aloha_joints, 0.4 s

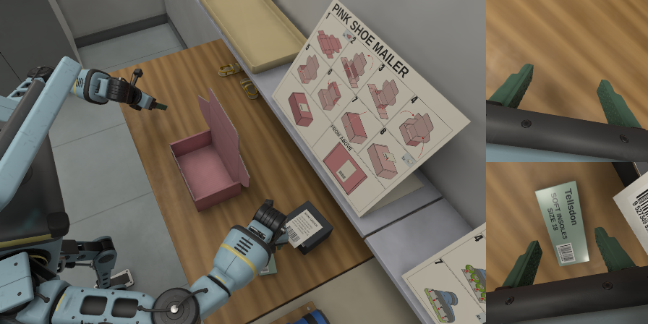R joints 116 37 -94 65 91 -84 -46, 637 -308 878, 1 1 -100, 96 -28 1, 70. L joints 65 66 -41 124 37 -88 75, 517 400 891, 54 28 -79, 48 -88 2, 85. Torso joints 392. Base. Camera 422 -605 1905, 24 50 -84, 90 -43 0
[1.142, 1.149, -0.723, 2.158, 0.646, -1.544, 1.300, 0.77, 2.027, 0.642, -1.636, 1.129, 1.588, -1.472, -0.796, 0.64, 0.392, 0.000, 0.000, 0.000]

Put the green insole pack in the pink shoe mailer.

[1.142, 1.150, -0.722, 2.158, 0.647, -1.544, 1.300, 0.77, 1.978, 0.627, -1.678, 1.098, 1.586, -1.390, -0.809, 0.64, 0.392, 0.000, 0.000, 0.000]
